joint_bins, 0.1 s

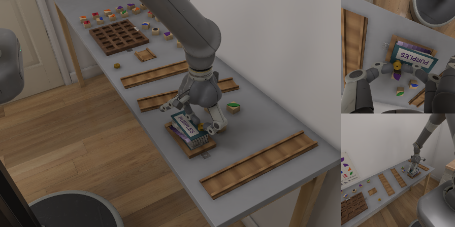R joints 36 50 18 98 -34 42 -129, 586 -216 70, 0 0 -100, -39 92 0, 16, tips 0 -23 158, 30 127 155, 0 17 161, -30 126 155. Torso joints 886. Camera 297 -844 723, 23 72 -66, 93 -36 -7

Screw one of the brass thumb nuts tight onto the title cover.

122 127 120 128 139 126 161 3 128 128 128 128 128 128 128 128 128 128 128 128 128
